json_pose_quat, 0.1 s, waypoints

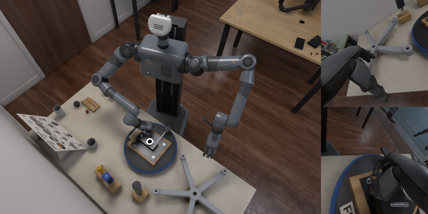R 383 -2 95, 0 0 -100, -36 93 0, 1, tips 17 34 107, 25 57 109, 6 44 73, -13 40 65. L 420 427 201, -1 0 -100, -100 0 1, 96, tips 17 13 122, 29 -106 123, 6 -107 125, -18 -107 121. Base. Camera 1021 329 1516, -50 -18 -84, -33 94 -1
{"right": {"position": [0.383, -0.002, 0.095], "rotation": [0.001, 0.186, -0.983, 0.000], "gripper": 0.001, "thumb": [0.017, 0.034, 0.107], "index": [0.025, 0.057, 0.109], "middle": [0.006, 0.044, 0.073], "ring": [-0.013, 0.040, 0.065]}, "left": {"position": [0.420, 0.427, 0.201], "rotation": [0.001, 0.707, -0.708, -0.003], "gripper": 0.096, "thumb": [0.017, 0.013, 0.122], "index": [0.029, -0.106, 0.123], "middle": [0.006, -0.107, 0.125], "ring": [-0.018, -0.107, 0.121]}, "base": [0.000, 0.000, 0.000]}

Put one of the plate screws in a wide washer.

{"right": {"position": [0.384, -0.003, 0.096], "gripper": 0.000, "thumb": [0.018, 0.035, 0.107], "index": [0.025, 0.056, 0.109]}, "left": {"position": [0.419, 0.427, 0.201], "rotation": [0.000, 0.707, -0.707, 0.000]}, "base": [0.000, 0.000, 0.001]}
